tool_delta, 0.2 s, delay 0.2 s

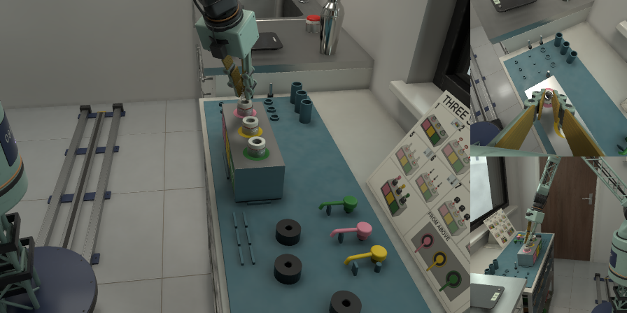R 25 521 1046, 21 92 35, 86 0 -52, 19. Base. Camera 716, 0 58 81, 100 0 0

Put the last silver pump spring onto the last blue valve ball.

R496500512499500500481 B500500500
